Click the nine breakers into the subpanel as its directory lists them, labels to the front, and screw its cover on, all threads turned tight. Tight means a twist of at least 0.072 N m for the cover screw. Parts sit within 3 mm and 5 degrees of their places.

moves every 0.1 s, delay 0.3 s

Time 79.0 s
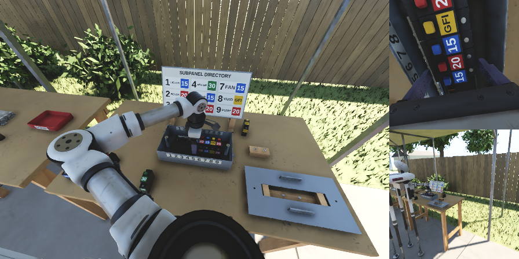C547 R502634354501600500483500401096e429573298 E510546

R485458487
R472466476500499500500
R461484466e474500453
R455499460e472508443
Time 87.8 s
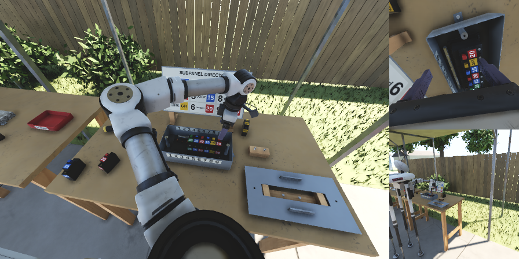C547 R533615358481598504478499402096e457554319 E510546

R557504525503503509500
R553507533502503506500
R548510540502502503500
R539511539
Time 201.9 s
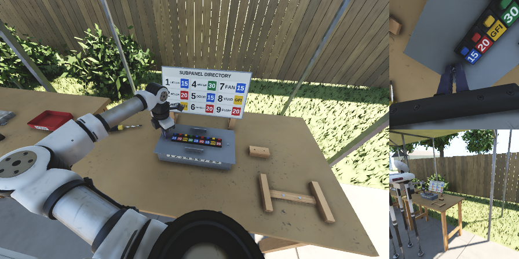C547 R466628360500600500555500417008e420567282 E510546

R500500500500562500500
R500500500500562500500
R500500500500561500500
R500500500500561500500
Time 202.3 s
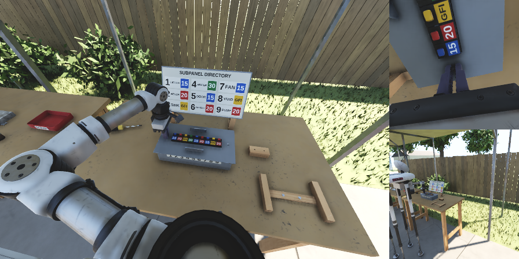C547 R466628360500600500469500405008e420570282 E510546

R500500500500562500500
R500500500500562500500
R500500500500562500500
R500500500500548500500
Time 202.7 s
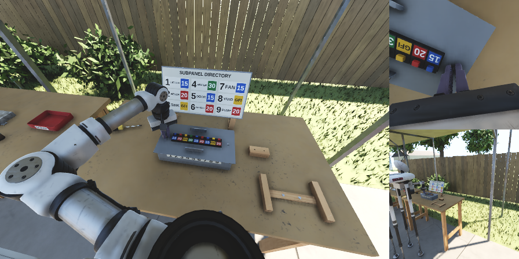C547 R466628360500600500407500464008e420572282 E510546

R500500500500524500500
R500500500500507500500
hold
hold
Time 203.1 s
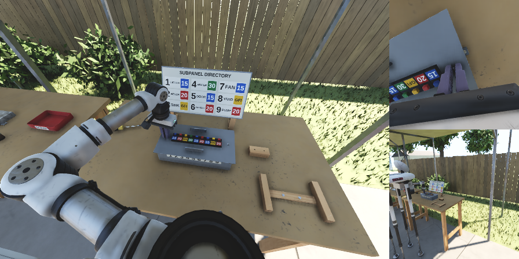C547 R466628360500600500408500538008e420573282 E510546

R500500500500500500510
R500500500500500500507
hold
hold
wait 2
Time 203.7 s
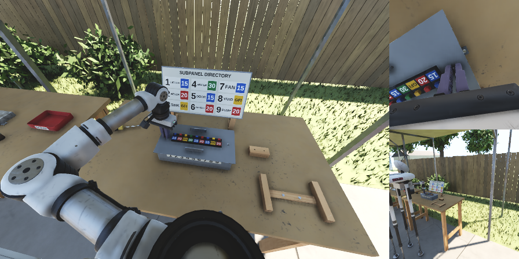C547 R466628360500600500409500541008e420573282 E510546

R500500500500486500500e500502500
R500500500500462500500
R500500500500445500500
R500500500500439500500
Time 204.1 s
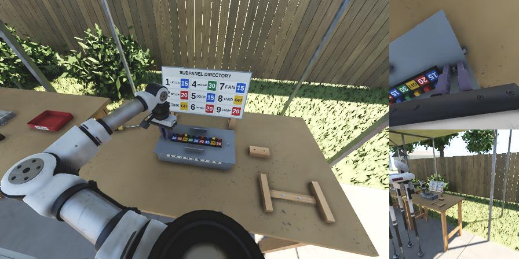C547 R466628360500600500409500541015e420573282 E510546

R500500500500439500500
R500500500500439500500e500498500
R500500500500438500500
R500500500500438500500
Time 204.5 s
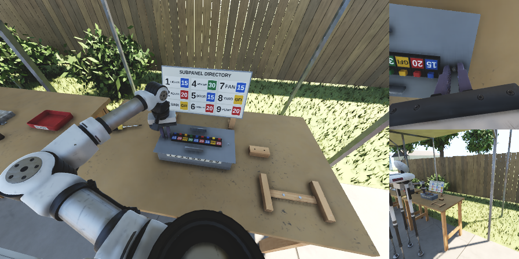C547 R466627360500600500404500473015e420572282 E510546

R500500500500438500500
R500500500500438499500
R500500500500439499500
R500500500500439500500
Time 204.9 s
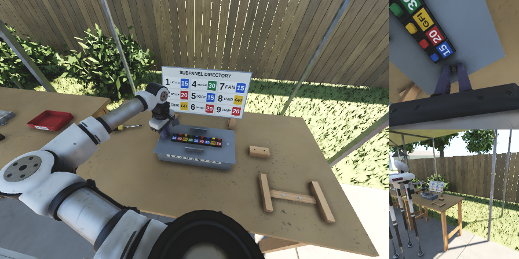C547 R466628360500600500461500408015e420571282 E510546

R500500500500438500500
R500500500500438500500
R500500500500438500500e501494500
R500500500500439500500
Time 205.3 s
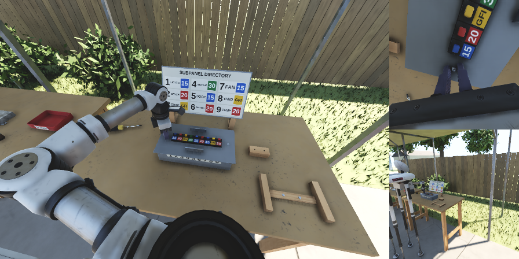C547 R466628360500600500547500412015e420568282 E510546

R500500500500439500500
R500500499500438500500
R500500500500438500500
R500500500500438500500
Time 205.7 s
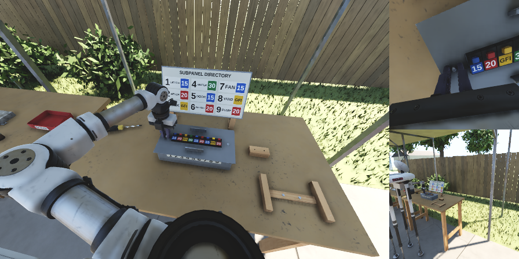C547 R467628360500600500598500482015e421565282 E510546

R500500500500438500500e502493501
R500500500500439499500
R500500500500439499500
R500500500500438500500
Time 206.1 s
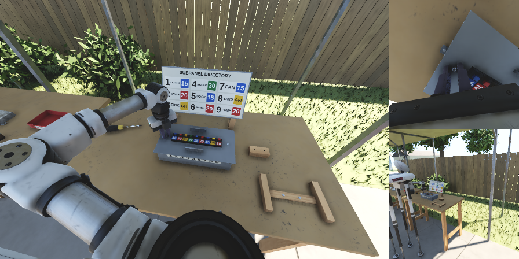C547 R466628360500600500575500566015e422560281 E510546

R500500500500438500500
R501500500499439500500
R500500500499452500500
R500500500500476500500
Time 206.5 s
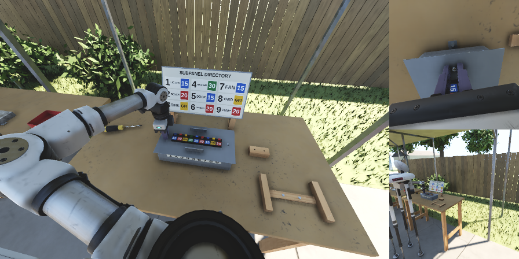C547 R466628360500600500495500600015e422556281 E510546

R500500500500493500500
hold
hold
R500500500500500500485
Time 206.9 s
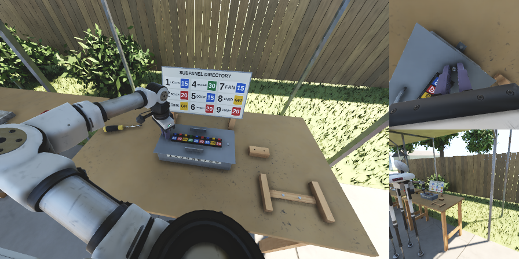C547 R466628360500600500435500576015e424552281 E510546

hold
hold
hold
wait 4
R500500499500514500500
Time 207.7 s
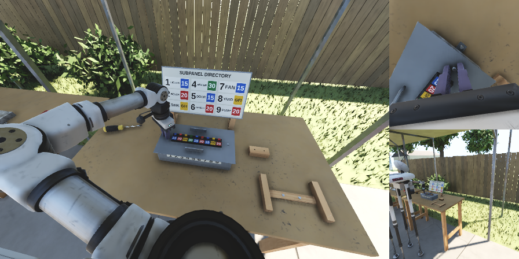C547 R467628360500600500434500575015e424552282 E510546

R500500499500538500500
R500500499500555500500e495515499
R500500500500561500500
R500500500500562500500
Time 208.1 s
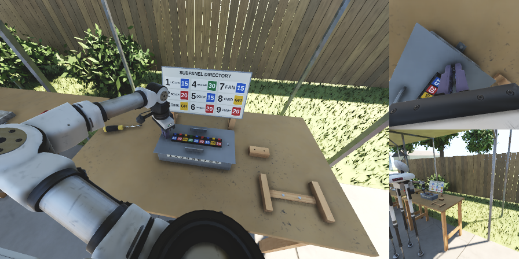C547 R466628360500600500440500580008e424552282 E510546

R500500500500562500500
R500500500500561500500
R500500500500561500500
R500500500500562500500
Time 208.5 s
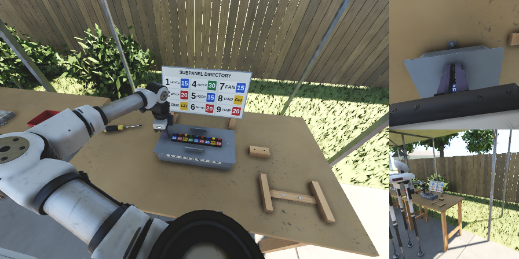C547 R466628360500600500519500598008e422557282 E510546

R500500500500562500500
R500500500500562500500
R500500500500562500500
R500500500500562500500
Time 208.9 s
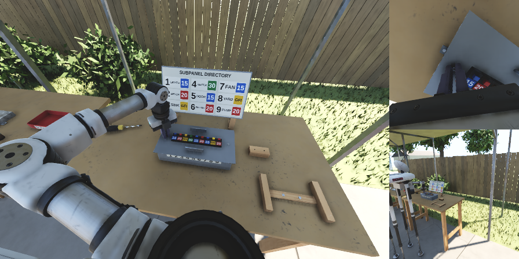C547 R466628360500600500589500546008e421561282 E510546

R500500500500561500500e498512500
R500500500500561500500
R500500500500562500500
R500500500500562500500
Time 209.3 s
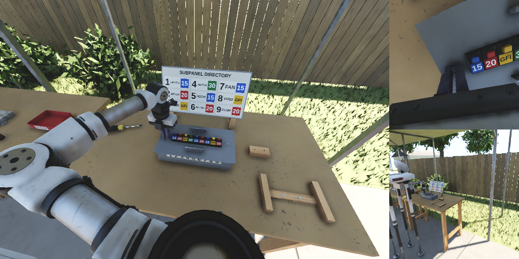C547 R466628360500600500591500459008e421565282 E510546

R500500500500562500500
R500500500500562500500
R500500500500562500500
R500500500500561500500
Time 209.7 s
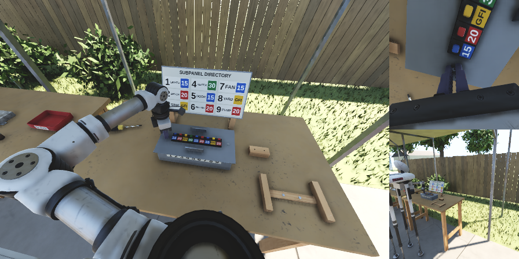C547 R466628360500600500525500403008e420569282 E510546

R500500500500561500500
R500500500500562500500
R500500500500562500500
R500500500500562500500
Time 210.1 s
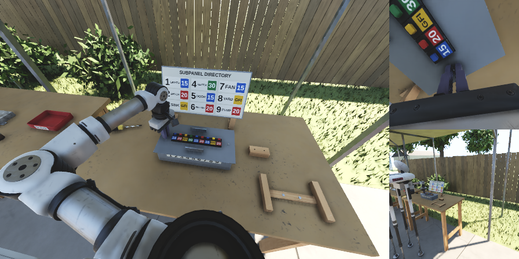C547 R466628360500600500440500420008e420571282 E510546

R500500500500562500500
R500500500500548500500
R500500500500524500500
hold
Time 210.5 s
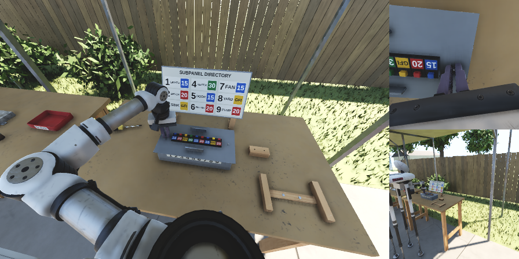C547 R466628360500600500400500498008e420573282 E510546

R500500500500501500500
hold
hold
R500500500500500500510
